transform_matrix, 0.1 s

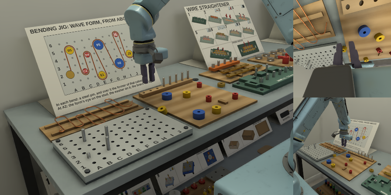R 557 112 92, -1 0 -100, 3 -100 0, 16. Camera -156 589 368, 78 -51 -37, -57 -82 -6
matrix: 1.000 0.028 -0.008 0.557 0.027 -1.000 -0.005 0.112 -0.008 0.005 -1.000 0.092; gripper: 0.016

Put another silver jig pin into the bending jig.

matrix: 1.000 0.026 -0.007 0.583 0.026 -1.000 -0.006 0.067 -0.007 0.006 -1.000 0.093
